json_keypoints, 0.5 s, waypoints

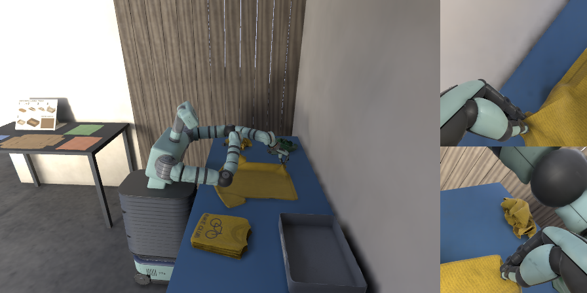R 478 165 103, 1 15 -99, 3 99 15, 0, tips 11 34 105, 17 35 103, 3 40 106. L 793 116 61, 6 7 -100, -100 3 -5, 0, tips 14 -31 105, 18 -42 106, 4 -40 104. Base. Camera 542 -1345 848, -10 90 -42, 99 10 -2
{"right": {"points": [477.2, 147.8, 221.2, 477.9, 155.5, 101.0, 478.4, 175.3, 104.0], "thumb": [11.2, 33.6, 104.5], "index": [17.1, 35.5, 103.0], "middle": [2.8, 40.3, 106.1]}, "left": {"points": [786.0, 107.0, 180.2, 782.9, 115.9, 60.2, 802.9, 115.3, 61.3], "thumb": [13.5, -31.3, 105.1], "index": [18.4, -42.2, 105.6], "middle": [4.1, -39.8, 104.5]}, "base": [0.0, 0.0, 0.000]}

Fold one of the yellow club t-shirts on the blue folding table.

{"right": {"points": [475.9, 49.9, 238.7, 476.2, 80.0, 122.1, 476.6, 98.8, 128.6], "thumb": [17.7, 69.8, 81.7], "index": [14.7, 16.2, 90.5], "middle": [5.2, 25.1, 96.6]}, "left": {"points": [775.8, 56.9, 191.8, 781.6, 76.9, 73.2, 801.4, 75.9, 75.7], "thumb": [18.0, -69.6, 82.4], "index": [14.0, -15.8, 89.7], "middle": [4.1, -28.6, 97.3]}, "base": [0.1, -0.1, 0.000]}
